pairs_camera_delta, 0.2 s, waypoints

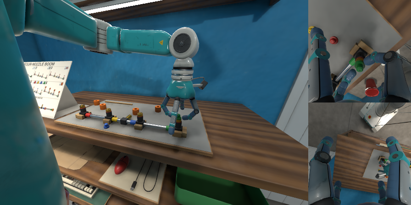R 264 -159 76, 0 95 32, -68 -24 69, 126, tips 0 -73 123, 72 0 123, 0 72 123, -72 0 123. L 79 52 341, -1 94 33, 91 14 -38, 25, tips 0 20 111, 87 0 116, 0 -19 111, -83 0 118. Base. Head 47 19. Camera 235, 0 -95 -33

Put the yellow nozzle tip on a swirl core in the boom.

R: position x=-1 y=+0 z=+0 | L: position x=+0 y=+0 z=+0 rotation rx=+0.0 ry=+0.7 rz=+0.1 grip=+4 thumb thumb_x=+0 thumb_y=+1 thumb_z=+0 index index_x=+7 index_y=+0 index_z=-5 middle middle_x=+0 middle_y=-3 middle_z=+0 ring ring_x=-10 ring_y=+0 ring_z=-7 | base forward=-1 left=+0 turn_left=+0.0 | head pan=-0.2 tilt=+0.1
